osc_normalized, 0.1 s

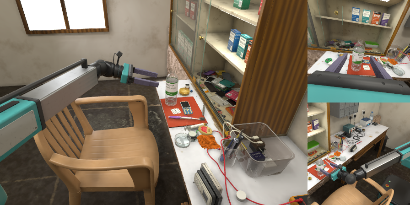R 625 749 871, 96 -8 -25, -9 -100 0, 90. Camera 485 -172 1349, 12 83 -55, 99 -14 0

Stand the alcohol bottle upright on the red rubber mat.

[-0.030, -0.001, 0.010, 0.000, 0.000, 0.000, -0.40]
